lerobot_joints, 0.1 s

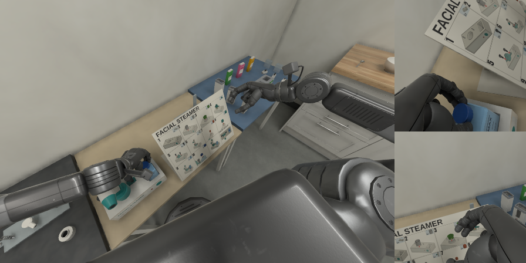R joints 108 108 -108 132 97 -38 45, 343 -305 345, 12 70 -71, 98 -17 0, 44, tips 15 17 125, 24 76 126, 7 76 125, -10 40 66, -21 39 59. L joints 65 48 -96 134 25 -69 71, 335 92 152, 0 0 -100, -90 45 0, 28, tips 15 -25 125, 24 -67 126, 6 -68 126, -10 -41 66, -21 -39 60. Torso joints 368. Base. Head -23 54. Camera 58 -30 690, 53 -23 -81, -39 -92 0
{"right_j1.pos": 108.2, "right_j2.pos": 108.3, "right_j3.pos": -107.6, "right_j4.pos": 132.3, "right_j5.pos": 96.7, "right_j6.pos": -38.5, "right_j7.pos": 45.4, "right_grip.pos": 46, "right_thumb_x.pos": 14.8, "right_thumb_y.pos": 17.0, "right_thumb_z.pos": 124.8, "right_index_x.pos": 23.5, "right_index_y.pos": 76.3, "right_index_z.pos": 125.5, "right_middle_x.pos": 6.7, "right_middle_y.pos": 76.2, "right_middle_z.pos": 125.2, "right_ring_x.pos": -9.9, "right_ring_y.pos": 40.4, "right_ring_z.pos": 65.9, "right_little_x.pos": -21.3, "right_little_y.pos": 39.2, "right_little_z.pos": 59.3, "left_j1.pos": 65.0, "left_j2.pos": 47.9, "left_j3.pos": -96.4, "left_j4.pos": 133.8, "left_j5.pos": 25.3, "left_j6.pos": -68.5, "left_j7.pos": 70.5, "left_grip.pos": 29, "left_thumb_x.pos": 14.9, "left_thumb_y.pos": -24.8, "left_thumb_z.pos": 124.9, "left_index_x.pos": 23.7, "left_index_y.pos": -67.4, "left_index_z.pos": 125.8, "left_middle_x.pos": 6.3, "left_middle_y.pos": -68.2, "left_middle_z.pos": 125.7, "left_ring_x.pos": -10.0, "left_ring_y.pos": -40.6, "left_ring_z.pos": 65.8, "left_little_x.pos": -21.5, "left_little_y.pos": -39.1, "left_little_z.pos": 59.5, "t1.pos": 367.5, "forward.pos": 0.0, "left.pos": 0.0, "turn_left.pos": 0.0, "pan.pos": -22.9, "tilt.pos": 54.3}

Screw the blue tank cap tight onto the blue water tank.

{"right_j1.pos": 108.2, "right_j2.pos": 108.3, "right_j3.pos": -107.6, "right_j4.pos": 132.3, "right_j5.pos": 96.7, "right_j6.pos": -38.5, "right_j7.pos": 45.4, "right_grip.pos": 46, "right_thumb_x.pos": 15.3, "right_thumb_y.pos": 16.9, "right_thumb_z.pos": 124.6, "right_index_x.pos": 24.1, "right_index_y.pos": 76.8, "right_index_z.pos": 125.5, "right_middle_x.pos": 5.9, "right_middle_y.pos": 76.9, "right_middle_z.pos": 125.3, "right_ring_x.pos": -9.9, "right_ring_y.pos": 40.5, "right_ring_z.pos": 66.1, "right_little_x.pos": -20.8, "right_little_y.pos": 39.2, "right_little_z.pos": 58.9, "left_j1.pos": 68.9, "left_j2.pos": 51.1, "left_j3.pos": -98.8, "left_j4.pos": 131.5, "left_j5.pos": 33.1, "left_j6.pos": -55.8, "left_j7.pos": 54.9, "left_grip.pos": 13, "left_thumb_x.pos": 14.9, "left_thumb_y.pos": -28.8, "left_thumb_z.pos": 123.9, "left_index_x.pos": 23.7, "left_index_y.pos": -65.4, "left_index_z.pos": 124.8, "left_middle_x.pos": 6.3, "left_middle_y.pos": -66.2, "left_middle_z.pos": 124.7, "left_ring_x.pos": -10.0, "left_ring_y.pos": -40.6, "left_ring_z.pos": 65.6, "left_little_x.pos": -21.0, "left_little_y.pos": -39.2, "left_little_z.pos": 59.0, "t1.pos": 367.5, "forward.pos": 0.0, "left.pos": 0.0, "turn_left.pos": 0.0, "pan.pos": -22.9, "tilt.pos": 54.2}
